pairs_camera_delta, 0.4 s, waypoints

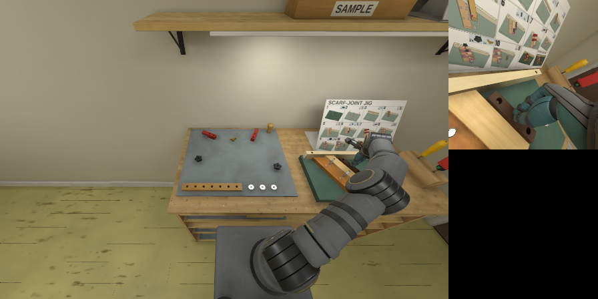R 635 71 735, -13 70 70, 90 -21 38, 0, tips 13 34 105, 19 40 105, 5 41 105. Base. Head 0 49. Camera 1545, 0 -66 -75

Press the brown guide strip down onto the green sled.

position x=-1 y=+19 z=+20 thumb thumb_x=+1 thumb_y=+4 thumb_z=-1 index index_x=+1 index_y=+0 index_z=+0 middle middle_x=+0 middle_y=-1 middle_z=-1 | base forward=+0 left=+0 turn_left=+0.0
